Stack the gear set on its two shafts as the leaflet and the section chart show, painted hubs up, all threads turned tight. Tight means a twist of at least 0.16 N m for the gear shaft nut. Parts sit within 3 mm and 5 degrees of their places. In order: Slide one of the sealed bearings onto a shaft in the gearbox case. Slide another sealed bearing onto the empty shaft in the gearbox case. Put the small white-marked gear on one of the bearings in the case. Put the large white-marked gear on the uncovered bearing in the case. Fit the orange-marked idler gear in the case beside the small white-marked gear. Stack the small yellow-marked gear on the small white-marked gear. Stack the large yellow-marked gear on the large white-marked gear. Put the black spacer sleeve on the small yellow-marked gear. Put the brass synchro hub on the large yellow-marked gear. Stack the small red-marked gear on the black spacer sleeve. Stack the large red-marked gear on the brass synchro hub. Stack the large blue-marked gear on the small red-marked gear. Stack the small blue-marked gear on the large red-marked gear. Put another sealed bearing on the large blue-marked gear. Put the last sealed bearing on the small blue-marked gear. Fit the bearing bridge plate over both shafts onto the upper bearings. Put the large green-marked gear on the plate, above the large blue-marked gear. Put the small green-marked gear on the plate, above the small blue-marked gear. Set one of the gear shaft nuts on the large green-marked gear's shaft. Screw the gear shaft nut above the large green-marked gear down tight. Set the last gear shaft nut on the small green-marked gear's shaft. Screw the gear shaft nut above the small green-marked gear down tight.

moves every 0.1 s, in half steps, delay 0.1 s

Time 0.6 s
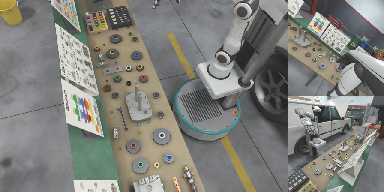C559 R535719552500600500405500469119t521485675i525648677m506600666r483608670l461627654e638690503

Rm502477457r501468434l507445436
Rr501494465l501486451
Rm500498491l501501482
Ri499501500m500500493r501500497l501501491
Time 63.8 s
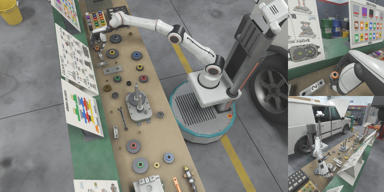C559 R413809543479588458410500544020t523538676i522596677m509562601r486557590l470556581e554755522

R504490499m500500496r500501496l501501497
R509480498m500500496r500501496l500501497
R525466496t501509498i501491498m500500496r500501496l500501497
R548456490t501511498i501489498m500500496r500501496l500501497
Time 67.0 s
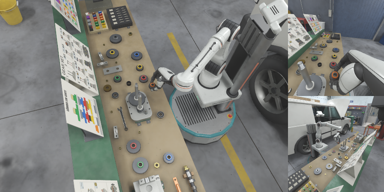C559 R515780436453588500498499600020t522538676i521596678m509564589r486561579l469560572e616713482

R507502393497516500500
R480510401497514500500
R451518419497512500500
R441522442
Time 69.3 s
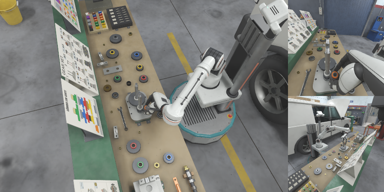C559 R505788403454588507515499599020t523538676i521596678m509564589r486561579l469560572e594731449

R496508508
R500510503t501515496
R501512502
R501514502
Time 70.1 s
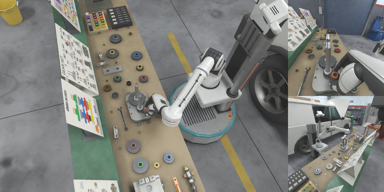C559 R504795403454588507515499599021t523537676i521595678m509564589r486561579l469560572e594731449

hold
R500504503t501512498i502489498
Rt500504499i500496499
Rt500499500i500501500
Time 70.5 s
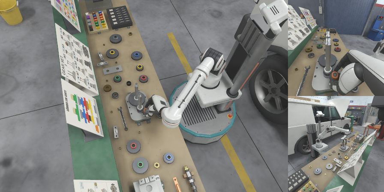C559 R504798404453588507515500599021t523537676i521595678m509564589r486561579l469560572e594731449

Rt500499500i500501500
Rt500498500i500502500
Rt500498500i500502500
Rt500495500i500505500m500499502r500499502l500499502
Rm500499508r500496505
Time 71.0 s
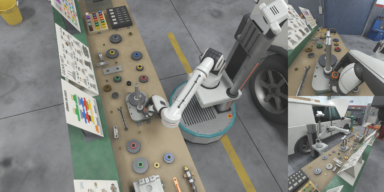C559 R504798404454588507515499599025t522534676i521597678m509564589r486561579l469560572e594731449

Rt499497500i500504500m500499508r500497509l501497507
Rm500500509r500499506l501498504
Rm500499507r500500504l501498508
Rm500498506r500500503
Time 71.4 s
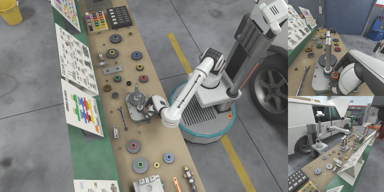C559 R504798404454588507515499599031t522530676i521602678m509563598r486557587l469557578e594731449

Rm500499505l501499506
Rr500500503
Rr500500503
R502494503r500500503
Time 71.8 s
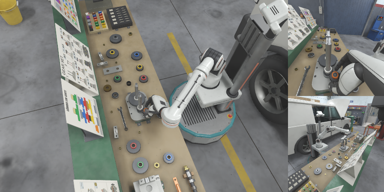C559 R504798404454588507515499599031t522530676i521603678m509561605r486557591l470555584e594731449

R507482502
R514466502
R528452501
R542446508498498501500
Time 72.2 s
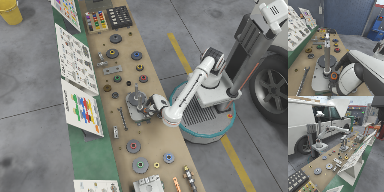C559 R505794404454588507515500599031t522530676i521603678m509561605r486557593l470555585e595730449

R533462545
R513478584500498500500t500497500i500503500
R496490605500496497500t500493500i500507500
R490496607502496499500i500506500
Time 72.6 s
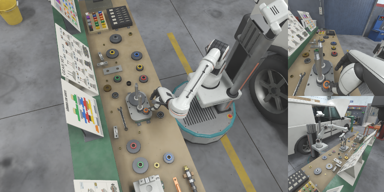C559 R511786412453588506513501599032t522530676i521604678m509561605r486557593l470555585e602722459

R486500605502498499500
R483502605502496499500
R482502606502496499500
R482504606502496499500
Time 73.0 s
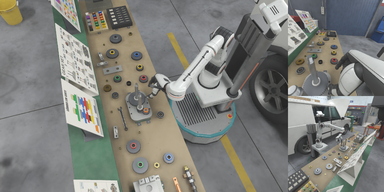C559 R508786435453588503508501600041t521523676i521609678m509561605r486557593l470555585e609715475

R479504606
R480506604501498502500
R480506604501496502500
R482506603503496500500
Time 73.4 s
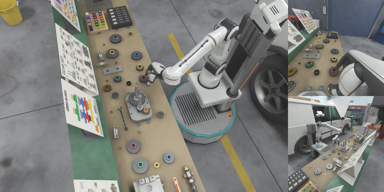C559 R504787458453588501505501600041t521523676i521609678m509561605r486557593l470555585e616712487

R481508599503498500500
R482510590
R487512574
R489512560503500500500
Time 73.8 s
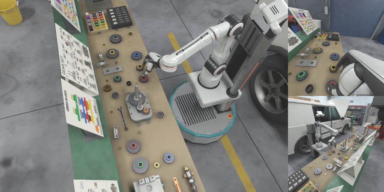C559 R500789479453588500502501600041t521523676i521609678m509561605r486557593l470555585e623712493

R492512542
R497510525
R499506511
hold
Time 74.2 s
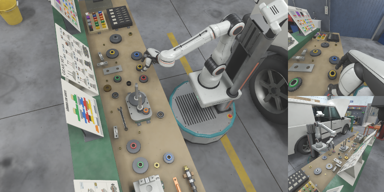C559 R499792488453588500501500600041t521523676i521610678m509561605r486557593l470555585e625712494

hold
hold
hold
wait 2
R500500500
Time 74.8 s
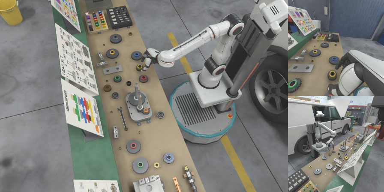C559 R499792488453588501502500600041t521523676i521610678m509561605r486557593l470555585e625712494

hold
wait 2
R494510512t500504500i500498500
R487522526t500508500i500494500m500500498r500500498l500500498
R483540534t500503500i500498500m500501500r499500500l500500499
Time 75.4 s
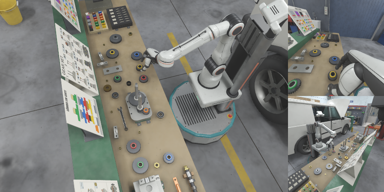C559 R498794490453588501502500600039t521525676i521609678m509561605r486557593l470555585e624712494

R484550535498500501500t500498500m500500501r500500501l500500501
R490552526t500496500i500502500l500500501
R495546517r500500501
R499534508
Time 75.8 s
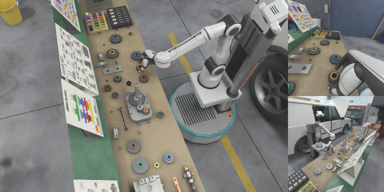C559 R494805496453588500502501600038t521526676i521607678m509561606r486557594l470555585e620712493

R500522503
hold
R503506500
hold
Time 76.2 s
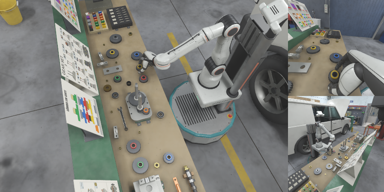C559 R494808497452588500502500600038t522525676i522607678m509561606r486557594l469555585e618712492

hold
Rt499503500i500498500
Rt499509500i500492500
Rt499512500i500489500
Rt499512500i500489500
Rt499501500i500499500
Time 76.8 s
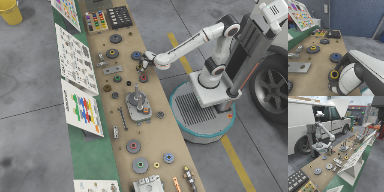C559 R494808497452588500502500600028t523533677i522602678m509561606r486557594l469555585e619712492

R500506500t499506498i500493498m500500497r500500497l501501497
Rt500513497i502486497m500499495r500500496l501501496
Rt500515496i502483496r500500496
Rt500517496i502483496m500500495r500500496l501501496
Rm500500495r500500496
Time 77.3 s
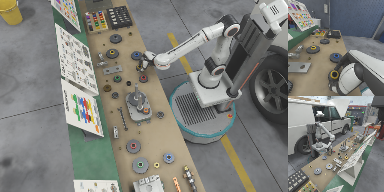C559 R494808497453588500502500600026t523533676i522600678m509561601r486557590l470556581e618712492

R502500499t500517497r500501496l501501497
R503488498m500500496r500501496l500501497
R505472491m500500496r500501496l500501497
R513454474
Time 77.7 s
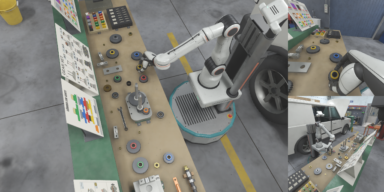C559 R494808497453588501502500600025t522534676i522599678m509561596r486558585l470558577e619712492

R523440459m500501496r500501496l500501497
R533434441
R536434429
R534438420499498498500m500502498r499502499l500501499
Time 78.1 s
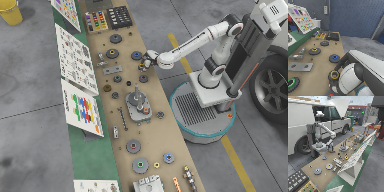C559 R499796488453588501502500600026t522534676i522599678m509562591r486559581l469559574e624712494

R530440418
R524440415499498498500
R518440412
R510442413499496498500
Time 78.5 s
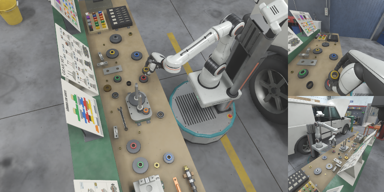C559 R505783469453588501501500600027t522534676i522599678m509564589r486560580l469560573e624712493

R504442411
R498442410
R495442410498498501500
R491444411498496501500
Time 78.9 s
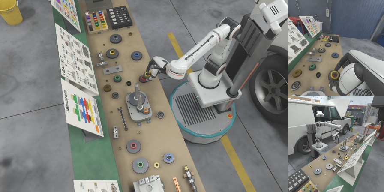C559 R507770449454589500500500600027t522534676i522599678m509564589r486560580l469560573e617712486

R488444410
R485444410
R484444411498496501500t502517496r500501499
R481450418
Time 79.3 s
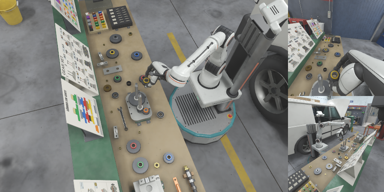C559 R504758429454589500499499600027t522534676i522599678m509564589r486560580l469560573e607716473

R479454425
R475466439
R471480454
R477498475
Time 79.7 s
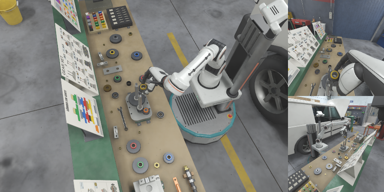C559 R499749413454589499498500600027t522534676i522599678m509564589r486561579l469560572e596726457

R487510490
R496506498
hold
hold
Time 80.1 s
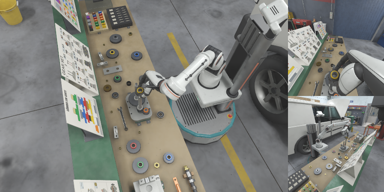C559 R496750409453588499498500600027t522534676i522599678m509564589r486561579l469560572e593730452

hold
hold
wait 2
R502496506
hold
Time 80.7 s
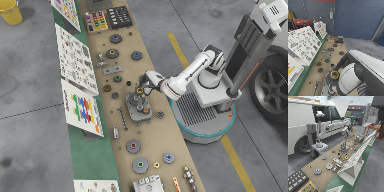C559 R496750409453588499497500600027t522534676i522599678m509564589r486561579l469560572e593729452

hold
hold
R500506503
R498514504
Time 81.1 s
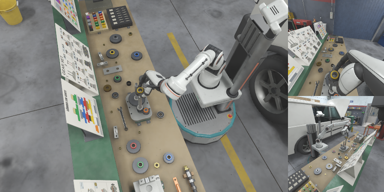C559 R496750409453588499497500600027t522534676i522599678m509564589r486561579l469560572e593729453

R498518504
R501516504
R502518503
R502520503
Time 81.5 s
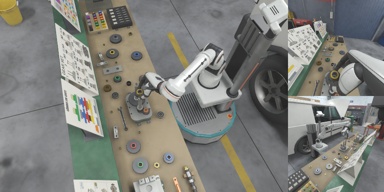C559 R495755409453588499497500600027t522534676i522599678m509564589r486561579l469560572e594728454

R502520503
R502518503
R502532503
R502556503
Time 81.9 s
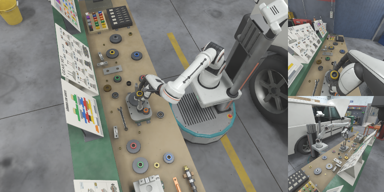C559 R495760409453588498497500600027t524533676i522599677m509564589r486561579l469560572e595727455

R501576504t500518496i501486497
R501584504
R501584504
R501576504
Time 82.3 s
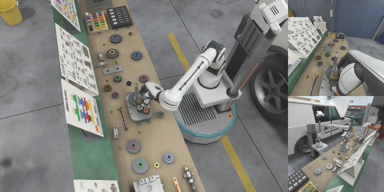C559 R495777409453588499497500600027t523533676i521599677m509564589r486561579l469560572e596726457

R501560504
R502548506
R504530505
R501518504t501514497i502489498
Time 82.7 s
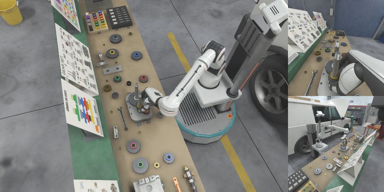C559 R495790409453588499497500600027t523533676i521599677m509564589r486561579l469560572e596726457

Rt500505499i501496499
Rt500499500i500501500
Ri500502500
Rt500499500i500502500
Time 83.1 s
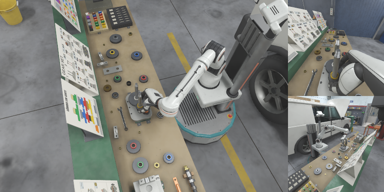C559 R495792409453588499497500600030t523531677i521600677m509564589r486561579l469560572e596726457

Rt500499500i500503500
Rt500496500i500504500m500499503r500499502l500499502
Rt499495500i500504501m500499508l499500504
Rt498496500i500503501m500497510r500497508l500498505
Rt499499500m500499510r500498506l502497508
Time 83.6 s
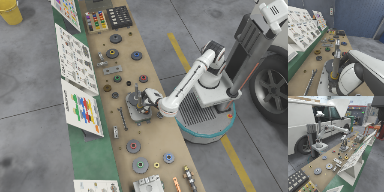C559 R495792409453588499497500600035t523527677i521604678m509563592r486560581l468559574e596726457

Ri500501500m500500508l502496505
Rt500501500r500500503l501499503
Rm500500503r500500503l500500503
hold
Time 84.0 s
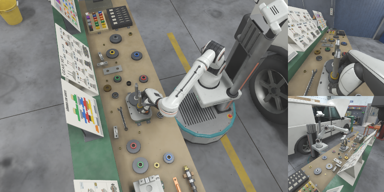C559 R495792409453588499497500600037t522526677i521606678m509562604r486558588l469556581e596726457

Rr500500503
R502496503r500500503l501499501
R507484502l501499501
R512468503r500499502
